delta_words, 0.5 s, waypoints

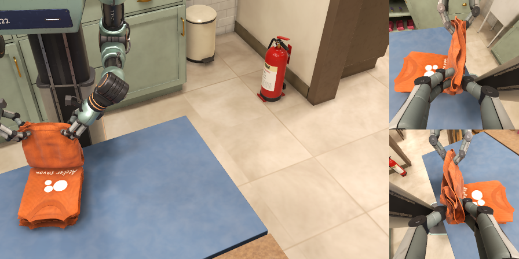R -520 948 992, 67 73 12, 8 9 -99, 2, tips 0 -13 146, 12 6 147, -12 5 148. L -388 947 1002, -69 73 0, -8 -8 99, 3, tips 0 13 147, 12 -6 147, -12 -9 146. Base. Camera 1162, 0 68 73, 100 -1 0

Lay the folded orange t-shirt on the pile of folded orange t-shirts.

R right 11 down 63 near 120 tipaway 20 tipleft 2 close 2t500531482i500475486m500474484 L right 12 down 63 near 120 tipaway 20 tipleft 1 close 3t500467480i500524487m500522488
